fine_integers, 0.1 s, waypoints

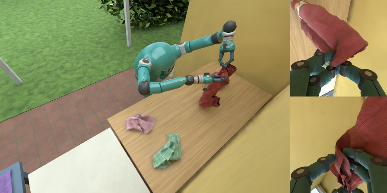R 626 32 1152, 56 83 3, -70 49 -52, 13, tips 0 -13 146, 12 16 146, -12 16 146. L 586 65 1220, 50 -30 -82, 86 7 50, 0, tips 0 -2 142, 12 -14 146, -12 6 142. Base. Camera 853 -808 1763, -51 40 -76, 60 80 2
62608,3202,115242,-10712,11177,3410,1258,0,-1348,14555,1151,1620,14627,-1152,1619,14626,58577,6483,122001,18060,17803,2022,0,0,-198,14224,1152,-1354,14575,-1151,636,14151,0,0,0

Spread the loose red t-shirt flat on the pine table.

62641,3197,115226,-10671,11144,3441,0,0,-544,14557,1151,991,14630,-1152,990,14629,58544,6468,122016,18192,17726,2038,0,0,-2505,12508,1152,1055,13415,-1152,1841,13347,29,-52,2
